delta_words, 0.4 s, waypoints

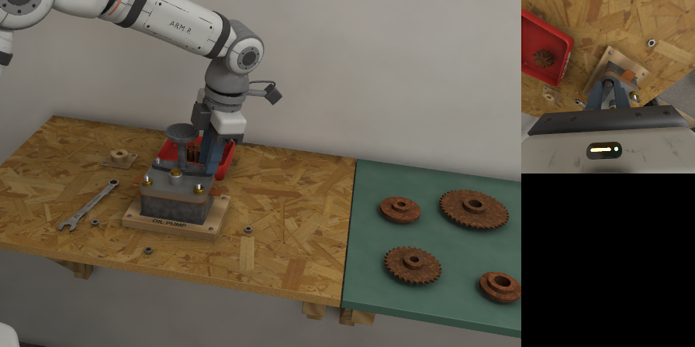R -59 582 955, -19 98 3, 42 11 -90, 20. Camera 685, 3 53 85, 100 -6 0

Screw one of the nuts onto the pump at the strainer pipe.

R right 1 tipaway 10 ccw 54 tipright 2
